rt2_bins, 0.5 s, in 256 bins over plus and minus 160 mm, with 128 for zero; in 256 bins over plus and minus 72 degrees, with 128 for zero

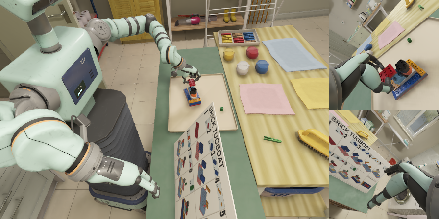R 429 -362 352, -1 0 -100, 100 0 -1, 81, tips 13 -10 103, 18 89 104, 3 90 105. L 472 273 102, 1 0 -100, -92 -39 -1, 17, tips 14 -19 91, 14 -58 92, 5 -38 53. Base. Camera 570 -483 748, -23 64 -74, 97 22 -11

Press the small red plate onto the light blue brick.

0 128 128 128 128 128 128 0 128 128 128 128 128 128 128 128 128 128 128 127 128 128 128 250 128 128 128 128 128 128 128 128 128 128 128 128
